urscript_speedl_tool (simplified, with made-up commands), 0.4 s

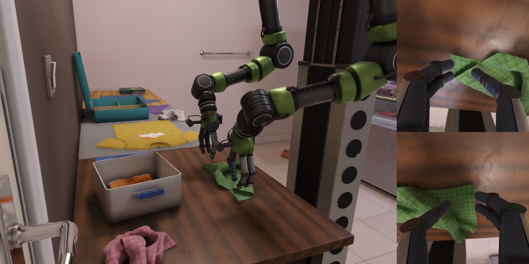R 42 360 979, 1 100 1, -36 0 93, 38, tips 0 -28 145, 12 27 146, -12 27 146. L 121 368 769, 0 100 0, -39 0 92, 28, tips 0 23 146, 12 -23 147, -12 -22 147. Base. Camera 425, 0 28 96, 100 -1 0

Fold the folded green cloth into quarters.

right: speedl(in_tool([0.002, -0.001, 0.092, 0.00, 0.00, 0.00]), a=5)
right: rq_move(187)
right: set_thumb([0.000, -0.002, 0.003])
right: set_index([0.000, 0.003, 0.002])
right: set_middle([0.000, 0.001, 0.002])
left: speedl(in_tool([0.001, -0.004, 0.079, 0.00, -0.01, -0.06]), a=5)
left: rq_move(220)
left: set_thumb([0.000, -0.019, -0.005])
left: set_index([0.000, 0.016, -0.004])
left: set_middle([0.000, 0.016, -0.004])
set_base([0.000, 0.000, 0.000])
